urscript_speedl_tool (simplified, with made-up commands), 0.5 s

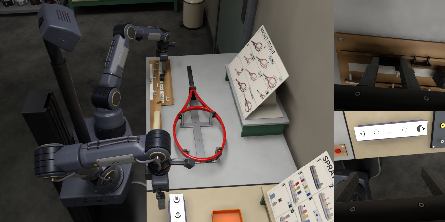R -43 885 514, 0 100 0, 5 0 -100, 110. L -51 1207 1568, 0 100 0, 6 0 -100, 35. Base. Camera 1231, -2 72 70, 100 3 0

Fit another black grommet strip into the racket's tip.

right: speedl(in_tool([0.000, 0.000, 0.000, 0.00, 0.00, 0.00]), a=5)
right: rq_move(0)
left: speedl(in_tool([0.024, 0.178, -0.086, 0.01, 0.01, -0.29]), a=5)
left: rq_move(253)
set_base([0.000, 0.000, 0.000])
